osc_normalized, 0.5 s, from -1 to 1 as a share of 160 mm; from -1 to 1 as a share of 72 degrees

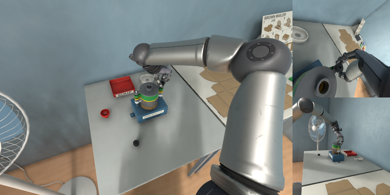R 530 -269 171, 0 -1 -100, 20 -98 1, 14, tips -5 27 100, 21 49 104, 7 57 106, -8 36 47. Base. Head -22 48. Camera 126 -32 582, 62 -26 -74, -38 -92 0

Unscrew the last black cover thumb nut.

[-0.002, 0.000, 0.001, 0.000, 0.000, 0.000, -0.07, 0.089, -0.098, 0.029, 0.001, 0.140, 0.012, -0.005, 0.063, 0.001, 0.000, -0.007, 0.026, -0.001, 0.000, -0.001, 0.000, 0.000]
